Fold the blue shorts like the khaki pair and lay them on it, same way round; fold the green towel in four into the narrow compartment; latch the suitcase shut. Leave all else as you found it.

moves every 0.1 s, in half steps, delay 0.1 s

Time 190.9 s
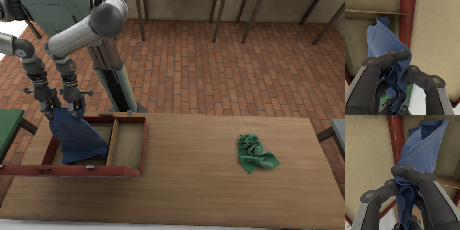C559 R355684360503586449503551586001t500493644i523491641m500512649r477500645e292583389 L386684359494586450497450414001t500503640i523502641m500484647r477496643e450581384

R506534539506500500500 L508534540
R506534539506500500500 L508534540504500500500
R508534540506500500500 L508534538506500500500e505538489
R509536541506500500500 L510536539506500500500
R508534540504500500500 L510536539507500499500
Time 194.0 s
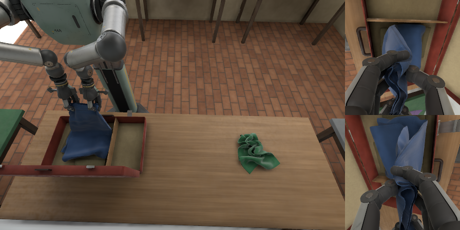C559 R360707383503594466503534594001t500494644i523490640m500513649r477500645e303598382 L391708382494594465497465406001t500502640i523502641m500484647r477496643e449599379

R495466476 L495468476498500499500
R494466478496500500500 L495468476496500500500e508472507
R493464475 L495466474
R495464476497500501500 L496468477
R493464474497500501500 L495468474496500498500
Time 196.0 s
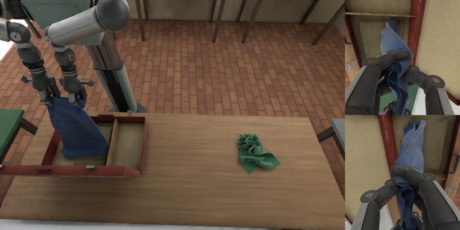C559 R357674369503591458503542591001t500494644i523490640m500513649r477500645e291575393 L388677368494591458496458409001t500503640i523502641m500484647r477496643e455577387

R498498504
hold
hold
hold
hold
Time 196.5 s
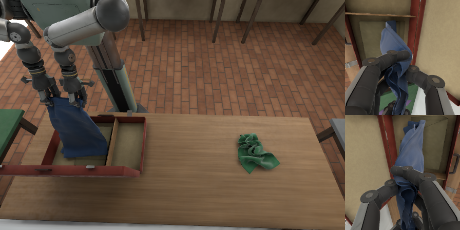C559 R357674369503591458503542591001t500494644i523490640m500513649r477500645e291575393 L388677368494591458496458409001t500503640i523502641m500484647r477496643e455577387

hold
hold
hold
hold
R500500504 L502502505
R501514509 L504514510
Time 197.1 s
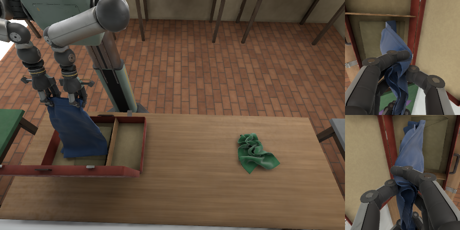C559 R357674369503591458503542591001t500494644i523490640m500513649r477500645e291575393 L388677368494591458496458409001t500503640i523502641m500484647r477496643e455577387

R503528514501500498500 L507530516502500501500
R505536519503500499500 L508538518e497522490
R505538519503500499500 L508538518503498499500
R505536519503500499500 L507536520504498500500
R504536521503500499500 L506536522
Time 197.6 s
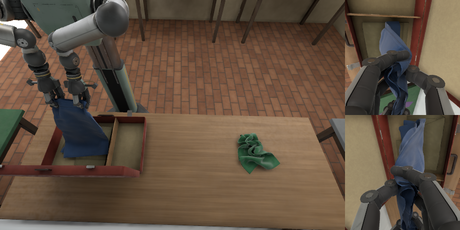C559 R358682372503591460503540591001t500494644i523490640m500513649r477500645e294580390 L389684371494591460497459409001t500503640i523502641m500484647r477496643e453581385

R504536523 L508536523503500499500
R505536526502500501500 L507538525
R505536526e521522487 L507536525502500501500
R505536526503500499500e522524489 L507536525502500501500
R507536526 L508536527503500499500
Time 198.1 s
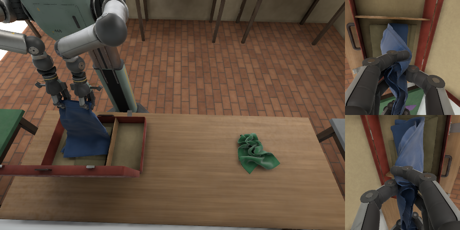C559 R359693378503592462503538592001t500494644i523490640m500513649r477500645e300587386 L390695377494592462497462408001t500502640i523502641m500484647r477496643e451589382

R504536528503502499500 L507536526
R502536527 L507536526503500499500
R505534526503500499500 L507536526
R503534525 L507534526504500500500
R504534523504500500500 L505534524e496528494
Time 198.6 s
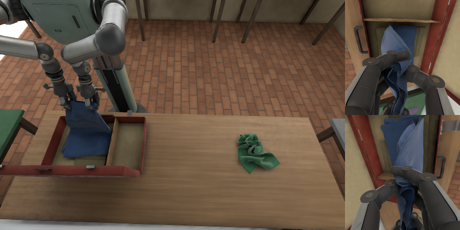C559 R360703384503593464503536593001t500494644i523490640m500513649r477500645e305595383 L392704383495593464497464407001t500502640i523502641m500484647r477496643e448597379

R503534525 L505534524504500500500e493524495
R503534525504500500500 L505532524504500500500
R503534525504500500500 L505532524504500500500
R502530520504500500500 L504530523504500500500
R501518513 L504518517
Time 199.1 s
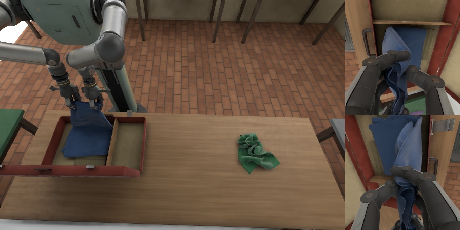C559 R361711389503595468503532595001t500494644i523490640m500513649r477500645e308602382 L393712388495595468497468405001t500502640i523502641m500484647r477496643e447602378

R501506509
hold
hold
hold
hold
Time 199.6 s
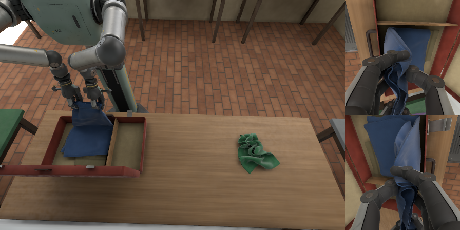C559 R362714390503595469503531595001t500494644i523490640m500513649r477500645e309604381 L393715390495595469497469405001t500502640i523502641m500484647r477496643e447604378

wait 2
R497504486504500500500 L500504483504500500500
R496508468509500499500 L499508465509500499500
R497510460509500499500e464502505 L499510461509500499500
R497512460507500499500e472502504 L501512461508500501500
R497512460507500499500 L501512461506500500500
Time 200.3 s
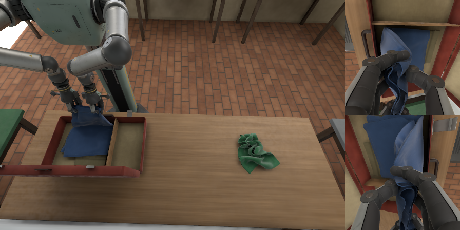C559 R361716382503597474503525597001t500494644i523490640m500513649r477500645e302604382 L393717381495597475497475403001t500502640i523502641m500484647r477496643e454605379

R498514462507500499500 L500512463507500499500
R497514464507502499500 L500514463507500499500
R495516464507502499500 L501516461506500500500
R498518462506500500500 L501516461506500500500
R499520461506500500500 L501518461506500500500
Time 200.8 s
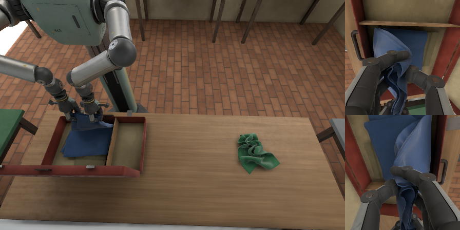C559 R361720373504598481504519598001t500494644i523490640m500513649r477500645e298607382 L392721372495598481496481402001t500502640i523502641m500484647r477496643e456607380

R497520460504500500500 L501520460504500500500
R496520462504500500500 L501520461504500500500
R496522462504500500500 L501522461504500500500e489514495
R496524462504500500500 L501524461504498500500e483512495
R496526462505500498500 L501524461504498500500
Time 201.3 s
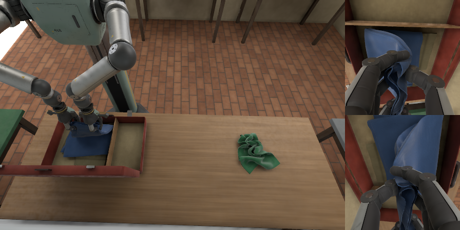C559 R361726360504599486503514599001t500494644i523489640m500513649r477500645e300612382 L392728360495599486497486401001t500502640i523502641m500484647r477496643e454611379

R497528464 L500526463504500500500
R495526464503500499500e519514497 L500524463504500500500r500510495
R496528468504500500500e523516496 L500528468504500500500
R496528468504500500500t500529480e520524498 L500528468
R496532468504502500500 L500530468504500500500e483536500
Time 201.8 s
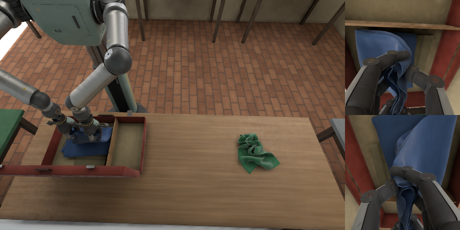C559 R361733352504599490503509600001t500494644i523489640m500513649r477500645e303615381 L392734351496599491497490401001t500502640i523502641m500484647r477496643e450615378

R496532468 L500532468e487548501
R498534469503500499500 L502536468504500500500
R497536471504500500500 L501536470
R497536471 L501534470503500499500
R496538472502500501500 L501536472503498499500
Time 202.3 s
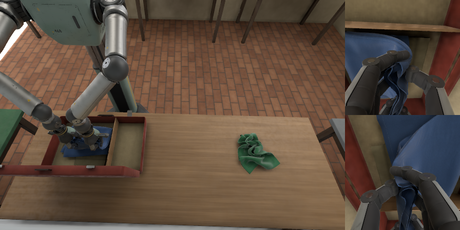C559 R361744342504600495503505600001t500494644i523489640m500513649r477500645e310625381 L392745341496600495496495400001t500502640i523502641m500484647r477496643e444626378

R496538472503500499500 L500538474503498499500
R495540474503500499500 L502538475502500501500
R495540476502500501500e538558513 L501540477504500502500
R496542477502500501500e544566518 L503542477
R495544481504502500500e557566523 L503542477503500499500
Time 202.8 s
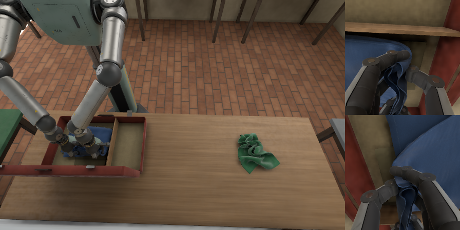C559 R360753335504600497503502600001t500494644i523489640m500513649r477500645e318634383 L391754334495600498497498400000t500502640i523502641m500484647r477496643e436633378

R494546483 L502544479503500499500e442560522
R495542485502500501500 L502540484e440562525
R497522490m500472487 L505524493e456540517
Le477520508
hold
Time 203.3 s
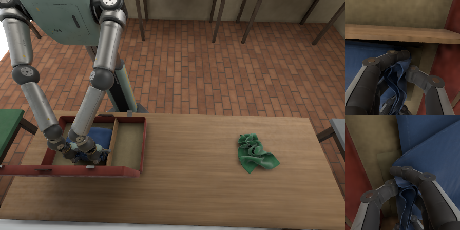C559 R360762330505600500503499600001t500494644i523489640m500513649r477500645e334649391 L391763329495600500496500400000t500502640i523503641m500484647r477496643e424645383

hold
R496500505
hold
L503500503
hold
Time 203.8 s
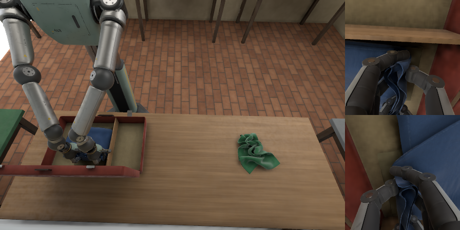C559 R360763330504600500503500600001t500494644i523489640m500513649r477500645e335649391 L391763329495600500497500400000t500502640i523503641m500484647r477496643e424645383

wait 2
L504500506
R497498507 L504500510
R498498510 L503500514
R497498512 L504502517
Ri500499499m500473488r500488493 L504502517t500480487i500503499r500510496
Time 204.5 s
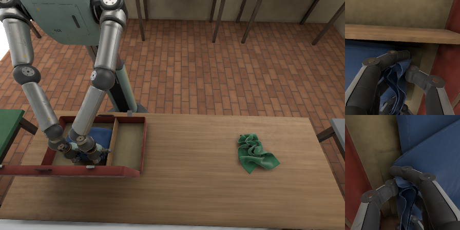C559 R360763330504600500503500600001t500494644i523489640m500513649r477500645e334649391 L391763330495600500496499400000t500502640i523503640m500484647r477496643e426645382

Rt500515490i500511504m500485493r500500498 Lt500493495i500492503m500512495r500499499
R497498507t500487500i500531508m500509498r500523502 Lt500519504i500477506m500492499r500479503
Rt500465501i500544507m500521498r500538502 Lt500538505i500463506m500479499r500470503
Rt500461502i500547504m500528498r500537502 Lt500542505i500465505m500476499r500472503
Rt500467501i500535500m500527498r500525500 Lt500534502i500472502m500479500r500477501
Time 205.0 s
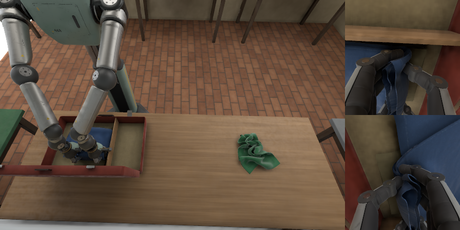C559 R360763331504600500503500600027t500479644i523519647m500524648r477524647e333648390 L392764332496600500497500400030t500521644i523479646m500473647r477475647e427645382

Rt500484500m500520497 Lt500516500i500484500m500490500r500487500
Rt500494500i500512499m500508499r500506500 Li500492499r500493499
Rt500499500m500499500r500504499 Lt500501500
Rm500496501r500502499 L500498504t500499500
Ri500501500m500496501
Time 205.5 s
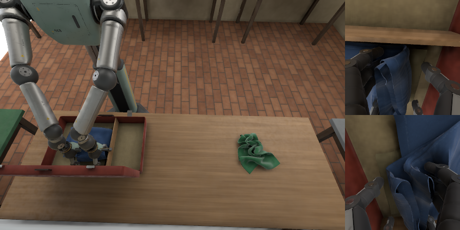C559 R360763331504600500503500600071t500457645i523546646m500545646r477542647e333648390 L392764332496600500497500400066t500543645i523459646m500459647r477459647e427645382

Ri500499500
Ri500498500r500499500
Ri500497500r500499501
Ri500496500m500499500
Ri500496501 L500496504
R498494506i500496501
R498492506i500496501 L500494504
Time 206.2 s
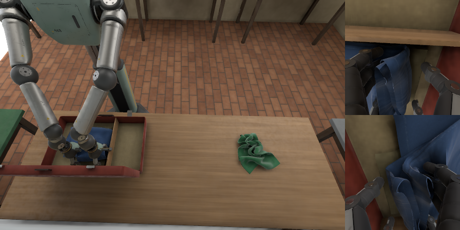C559 R360763331504600500503500600067t500457645i523543646m500541647r477541647e333648390 L392764332496600500497500400066t500543645i523459646m500459647r477459646e427644382

R498492506 L500494504
L499494502
R498494506i500500499 L499494502
R498492506i500501500 L500494504
R498492506 L500494504
